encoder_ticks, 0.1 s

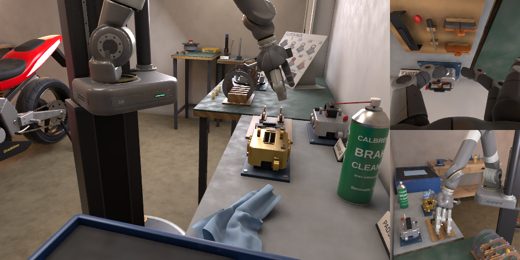R joints -60 19 7 119 -39 29 -42, 327 479 99, 30 23 -93, -61 79 0, 28, tips 0 -29 158, 30 124 157, 0 22 160, -30 124 157. Torso joints 735. Base. Camera 951 -346 357, -75 55 -36, 59 81 1
1369,2266,2130,3407,1605,2378,1572,28,0,-29,158,30,124,157,0,22,160,-30,124,157,735,0,0,2048

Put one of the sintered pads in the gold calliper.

1360,2273,2129,3404,1600,2372,1585,20,0,-24,156,30,122,158,0,15,157,-30,122,158,735,0,0,2048
